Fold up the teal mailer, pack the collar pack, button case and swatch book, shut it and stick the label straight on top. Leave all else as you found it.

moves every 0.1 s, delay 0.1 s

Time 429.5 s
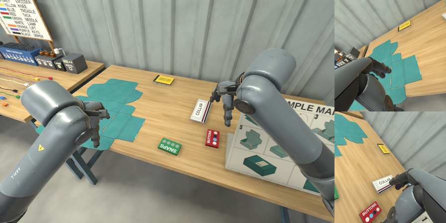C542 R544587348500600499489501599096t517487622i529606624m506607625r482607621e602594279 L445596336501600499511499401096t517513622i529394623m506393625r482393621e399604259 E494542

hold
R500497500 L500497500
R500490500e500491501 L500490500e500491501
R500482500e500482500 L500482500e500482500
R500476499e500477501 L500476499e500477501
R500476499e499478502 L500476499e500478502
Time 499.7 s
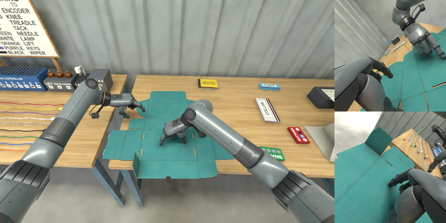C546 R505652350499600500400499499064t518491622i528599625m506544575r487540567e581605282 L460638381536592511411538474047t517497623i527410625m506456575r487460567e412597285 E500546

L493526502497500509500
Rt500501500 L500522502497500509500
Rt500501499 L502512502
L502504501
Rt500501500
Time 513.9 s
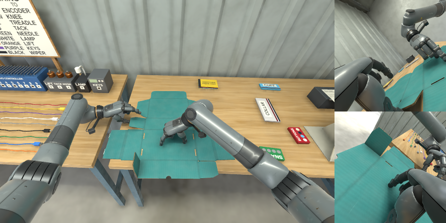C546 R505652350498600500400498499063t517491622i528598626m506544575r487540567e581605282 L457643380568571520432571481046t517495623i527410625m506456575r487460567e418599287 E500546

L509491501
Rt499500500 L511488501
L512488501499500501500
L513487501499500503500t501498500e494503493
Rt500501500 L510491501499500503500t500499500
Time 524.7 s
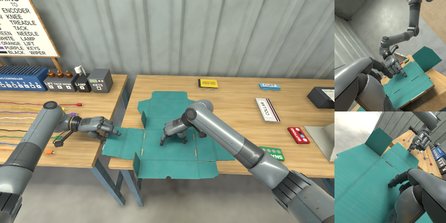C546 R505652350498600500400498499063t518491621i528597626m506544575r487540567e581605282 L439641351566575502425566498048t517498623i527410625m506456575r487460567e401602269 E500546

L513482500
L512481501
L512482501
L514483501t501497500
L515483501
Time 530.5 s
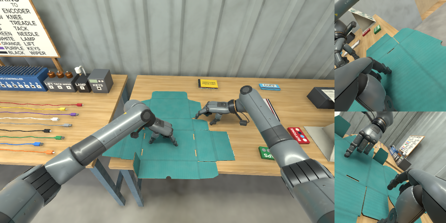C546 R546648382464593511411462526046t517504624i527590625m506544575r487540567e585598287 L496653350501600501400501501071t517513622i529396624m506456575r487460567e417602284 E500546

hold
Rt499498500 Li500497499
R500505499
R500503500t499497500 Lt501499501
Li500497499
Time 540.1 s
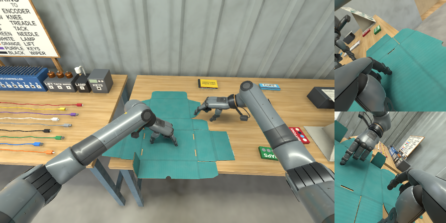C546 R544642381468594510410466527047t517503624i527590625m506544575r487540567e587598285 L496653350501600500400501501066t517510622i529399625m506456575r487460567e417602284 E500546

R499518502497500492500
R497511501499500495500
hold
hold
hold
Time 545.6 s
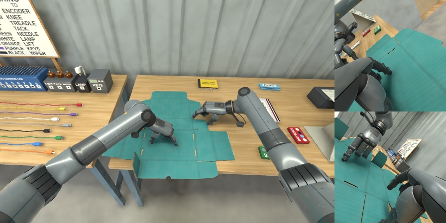C546 R541647381460591512413458526049t516502624i527590625m506544575r487540567e584600285 L496653350501600500400501501067t517511622i529399625m506456575r487460567e417602284 E500546

R499502501500500501500
R498502502t502503500
Rt502504500
Rt502505500
Rt502506500
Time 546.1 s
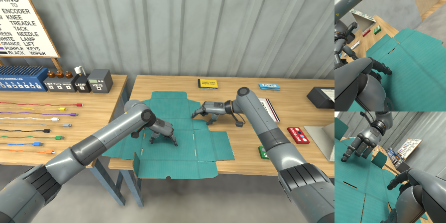C546 R541647381460591512413458526050t516500623i527590625m506544575r487540567e584600286 L496653350501600500400501501067t517511622i529399625m506456575r487460567e417602284 E500546

hold
Rt503507500
R498502501 Lt501497501
Rt503507501
Rt503507501
hold
hold
Rt503508501
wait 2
Rt503508501
Rt503509501
hold
Lt500498500
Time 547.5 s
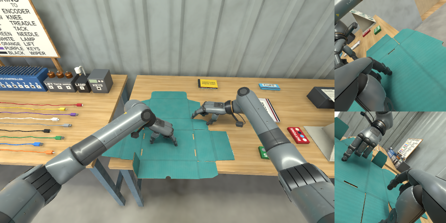C546 R541647381460591512413458526048t517502624i527590625m506544575r487540567e584600286 L496653350501600500400501501066t517510622i528400625m506456575r487460567e417602284 E500546

hold
Lt500497500
Rt503509500 Lt500497501
hold
R498502501t503509500
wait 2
Lt500497500
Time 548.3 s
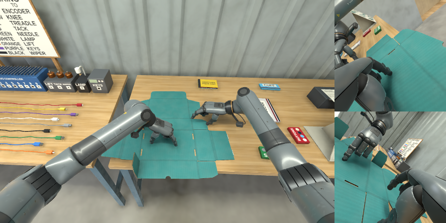C546 R541648381460591512413458526046t517504623i527590625m506544575r487540567e584600286 L496653350502600500400502501066t518511622i528401625m506456575r487460567e417602284 E500546

hold
Rt503507501 Li499509501
Rt503506501
Li499509502
Li499510502
Rt503506500
hold
Lt499498500
Rt503505500
hold
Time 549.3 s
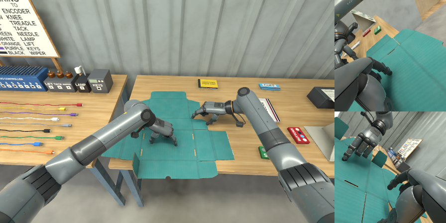C546 R541648381460591512413458526046t517504624i527590625m506544575r487540567e584600286 L496653350502600500400502501066t517511621i528400625m506456575r487460567e417602284 E500546

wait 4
Rt503505501
hold
hold
Rt503504500
hold
hold
R497501501
R496500500500500502500
R497498500500500503500t502505501
R498496500500500503500 Lt499497501
R497495501
R497493501
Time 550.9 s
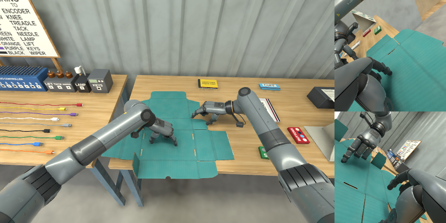C546 R541646380458590513414456525049t517502624i527590625m506544575r487540567e584600285 L496653350502600500400502501066t517511621i528400625m506456575r487460567e417602284 E500546

R497492502500501501500t503508500
R496491502
R495491502500500501500
R494491501t503509501
R493491501
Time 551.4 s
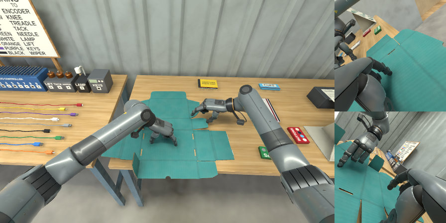C546 R540642381458590513414456525049t517501623i527590625m506544575r487540567e585600285 L496653350502600500400502501065t517510622i528401625m506456575r487460567e417602284 E500546

R493492501t503510501
R494495501
R495499501t503510500
Rt503510500
hold
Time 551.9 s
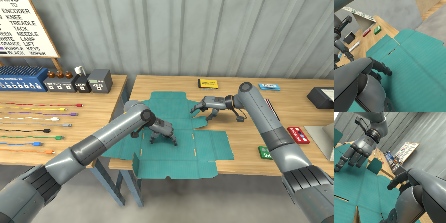C546 R538638381458590513414456525049t517502623i527590625m506544575r487540567e585600284 L496653350502600500400502501065t517510622i528401625m506456575r487460567e417602284 E500546

hold
Rt503510501
Rt503511501
hold
hold
Rt500501500
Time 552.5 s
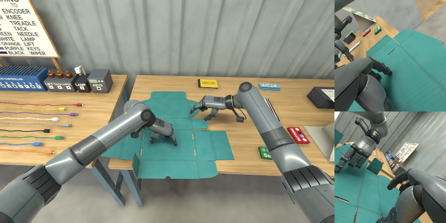C546 R538638380457589513414455525039t519511624i527590625m506544575r487540567e585600284 L496653350502600500400502501065t517510622i528401625m506456575r487460567e417602284 E500546

R501501502t498493500
Rt498492500 L497510500
hold
hold
R501501501
Lt500498500
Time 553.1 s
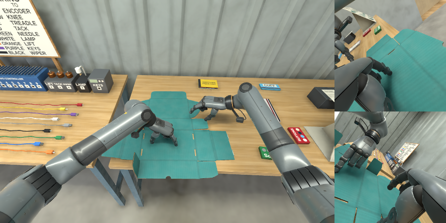C546 R538638381457589513414455525046t517504624i527590625m506544575r487540567e585600284 L497653350501600500400501501065t517510622i528400625m506456575r487460567e417602284 E500546

hold
hold
R499501502
hold
hold
hold
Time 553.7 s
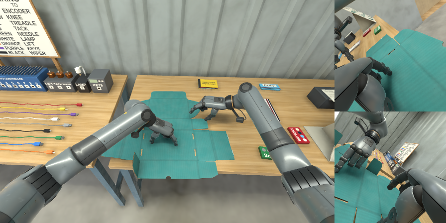C546 R538638381457589513414455525047t517504624i527590625m506544575r487540567e585600284 L497653350502600500400502501065t517510622i528401625m506456575r487460567e417602284 E500546

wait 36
R508504502498500495500
R515508503496500489500
R513512504496499488500
R507516503497499489500
R502519502497500489500
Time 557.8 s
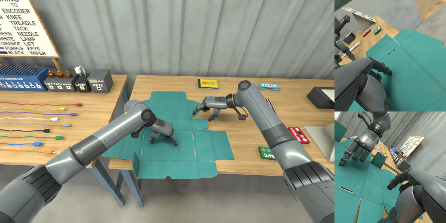C546 R543641381468594509410466526047t517504624i527590625m506544575r487540567e586598286 L497653350502600500400502501065t517510622i528401625m506456575r487460567e417602284 E500546

R500520502497500490500
R498517502497500489500
R495513503497500488500
R491508502498500492500
R489503501499501499500
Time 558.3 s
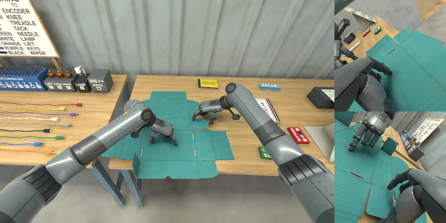C546 R543650381488599504405487527047t517504624i527590625m506544575r487540567e584596290 L497653350502600500400502501065t517510622i528401625m506456575r487460567e417602284 E500546

R494498501501500507500
R500496500504500514500t500502500
R503495500505500518500
R504495500505500518500t501505500
R504495500505500518500 L496510500
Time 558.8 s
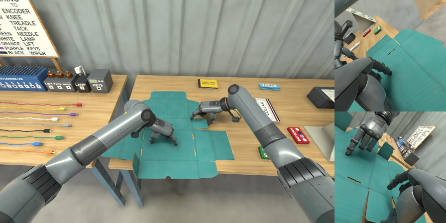C546 R541649381473596508408472527051t516500623i527590625m506544575r487540567e583598288 L496653350502600500400502501065t517510622i528401625m506456575r487460567e417602284 E500546

R504495499505500518500t501506500
R504495499505500518500t501506500
R505495499505500518500t501506500
R505495500505500517500
R504494500504500515500
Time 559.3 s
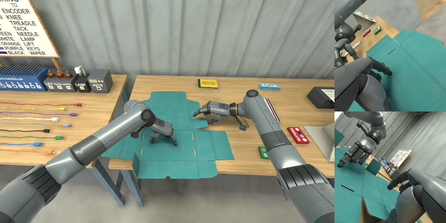C546 R543645380443581517423441522046t517505623i527590625m506544575r487540567e583601286 L496653350502600500400502501065t517510622i528401625m506456575r487460567e417602284 E500546

R500493500502500510500
R496492501501499505500t500500501
R494490501
R492488501500500500500t500500501e506504493
R490487501499501498500e507504491
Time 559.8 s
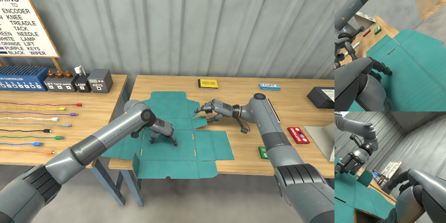C546 R542639380431569520433428519046t517504624i527590625m506544575r487540567e581601286 L496653350502600500400502501065t517510622i528401625m506456575r487460567e417602284 E500546

R488488502499500497500t500501500e504503493
R491493502499500498500
R497498501t500501500
hold
Rt501500500
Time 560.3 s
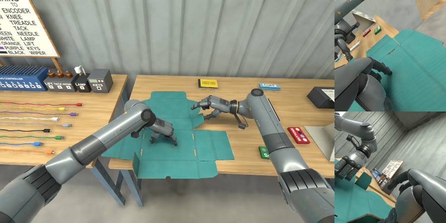C546 R538634380433572519431431520047t517504624i527590625m506544575r487540567e583602283 L497652350501600500400501501065t517510622i528401625m506456575r487460567e417602284 E500546

hold
hold
R499501502
hold
R500502502t500501499
hold
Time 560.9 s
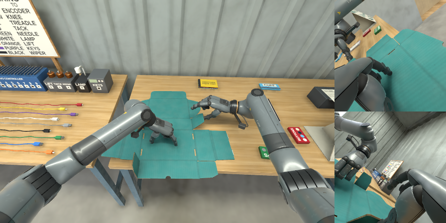C546 R538634380433572519431430520048t517503624i527590625m506544575r487540567e583602284 L496652350502600500400501501065t517510622i528401625m506456575r487460567e417602284 E500546

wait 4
Rt499501501 Lt500498501
hold
hold
Rt500502500 Lt501498500
hold
hold
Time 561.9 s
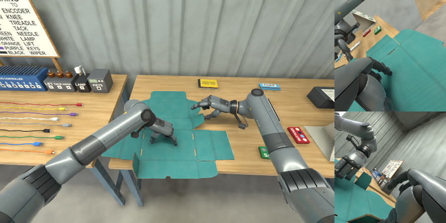C546 R538634380433572519431430520047t517503624i527590625m506544575r487540567e583602284 L496652350502600500400502501065t517510622i528401625m506456575r487460567e417602284 E500546

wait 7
Rt500502500
R493498502499500496500
R482494503497500490500
R473493503497500488500
R467495503497500491500
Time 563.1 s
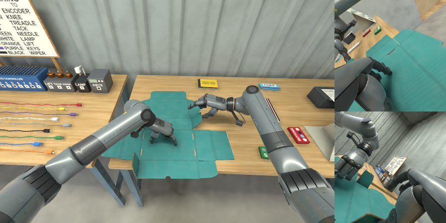C546 R531632381442580517424439522046t517504623i527590625m506544575r487540567e584602284 L496652350502600500400502501065t518510622i528401625m506456575r487460567e417602284 E500546

R464499502498500494500
R464505502 Lt500498501
R467512502
R471519501500500501500
R478524501t501501501 Lt500498500
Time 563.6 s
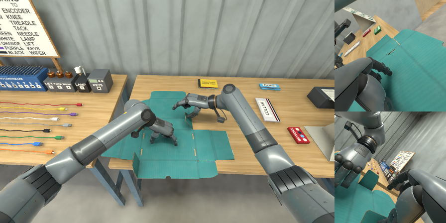C546 R515635381446583516420444523046t516504623i527590625m506544575r487540567e579603285 L496652350502600500400502501065t517510622i528401625m506456575r487460567e417602284 E500546

R487528502500500501500
R496511502500500498500
R503477502498501493500
R513456499497500489500t500499500
R523456493496498487500t500498500e530482503
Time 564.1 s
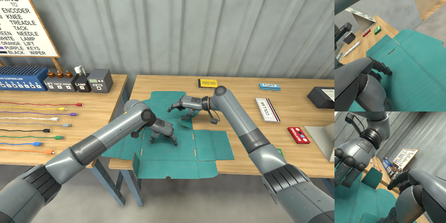C546 R512635381451586514417449524045t517505624i527590625m506544575r487540567e576604286 L497652350501600500400501501065t517510622i528401625m506456575r487460567e417602284 E500546

R531471484497494489500 L497510500
R536488473498491493500t499498499
R538500464498489496500
R539503461499487497500
R534505458499488497500
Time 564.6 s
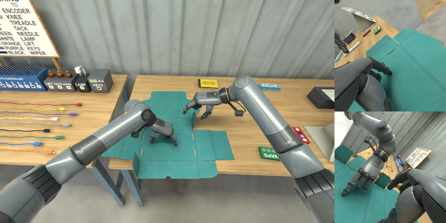C546 R530625367464593506408463513047t517503623i527590625m506544575r487540567e591599281 L497652350502600500400502501065t517510622i528401625m506456575r487460567e417602284 E500546

R526508453499492497500
R518511450498495498500
R511513448
R506514447499499499500
R504515446
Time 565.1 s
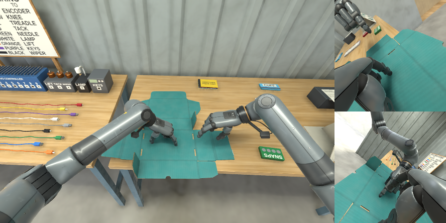C546 R541630340468595502405468504048t516503623i527590625m506544575r487540567e604601261 L497652350502600500400502501065t517510622i528401625m506456575r487460567e417602284 E500546

R504517449499500499500
R503520453
R502525465
R502532483
R500528496499499500500
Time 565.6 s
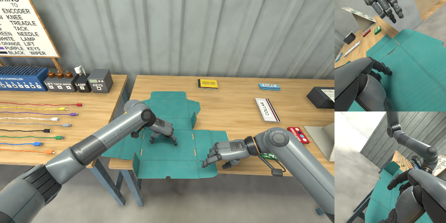C546 R543640316469595502405469504048t516503623i527590625m506544575r487540567e609601235 L497652350502600500400502501065t517510622i528401625m506456575r487460567e417602284 E500546

R500514501 L496510500
hold
R501501501
R500501501
hold
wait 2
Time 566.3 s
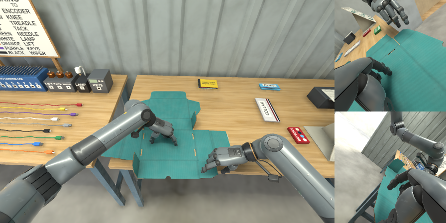C546 R543646315469595501405469503048t516503623i527590625m506544575r487540567e608603234 L496652350502600500400502501065t517510622i528401625m506456575r487460567e417602284 E500546

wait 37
R500511500500500502500
R500520499500500505500
R496519499500500507500 L497510500
R493512500500500508500
R494502501501500510500
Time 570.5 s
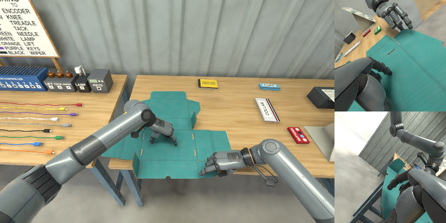C546 R542652314461592501408461503048t516503623i527590625m506544575r487540567e605605232 L496652350502600500400502501065t517510622i528401625m506456575r487460567e417602284 E500546

R498493502501500511500
R501488503500500512500
R503487502500500513500t500501501
R503487503500500512500t500502501
R503487505500500511500
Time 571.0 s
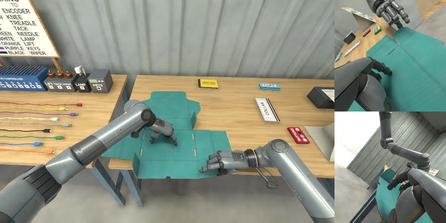C546 R541647315442582503419442503049t516502624i527590625m506544575r487540567e602608231 L497652350502600500400502501065t517510622i528401625m506456575r487460567e417602284 E500546

R501487507500500510500t501502500
R498487508500499508500
R497488509500499506500t500502500 Lt501498501
R495487510500500505500e500501507
R490486507t499502500e502499505
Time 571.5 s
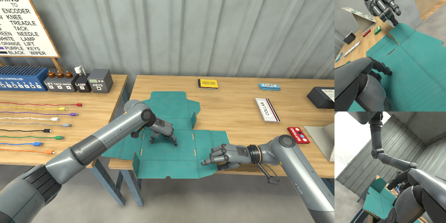C546 R541639318430572503428430502048t518503624i527590625m506544575r487540567e600610234 L497652350502600500400502501065t517510622i528401625m506456575r487460567e417602284 E500546

R488486504500500499500
R491491502500500498500 L496510500
hold
hold
hold
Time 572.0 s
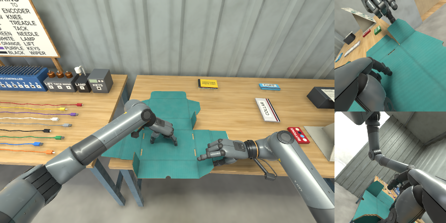C546 R537634319431572503428430502047t517503624i527590625m506544575r487540567e601609235 L497652350502600500400502502064t518510622i528401625m506456575r487460567e417602284 E500546

hold
hold
Rt499501499
Lt500498500
hold
Rt500501500
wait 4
Rt501500501 Lt500498500
hold
hold
hold
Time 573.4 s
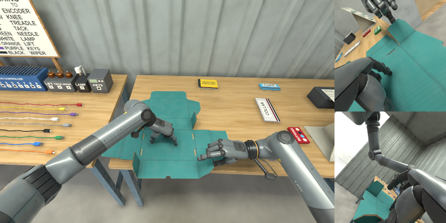C546 R537634319431572503428430502048t517502624i527590625m506544575r487540567e601609235 L497652350502600500400502501065t517510622i528401625m506456575r487460567e417602284 E500546

hold
R489497505499500493500t500502500
R477492508499500487500
R468492506500500488500
R465496503500500492500
R465502502500500496500
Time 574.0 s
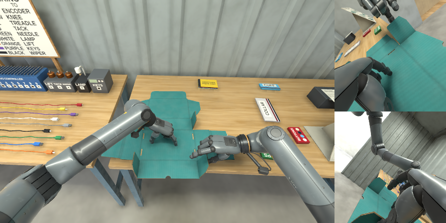C546 R529632321441581502419441503047t517503624i527590625m506544575r487540567e602608239 L497652350502600500400502501065t517510622i528401625m506456575r487460567e417602284 E500546

R466508502
R469515502500501501500
R474521502500501502500
R483525503
R492522504500500500500
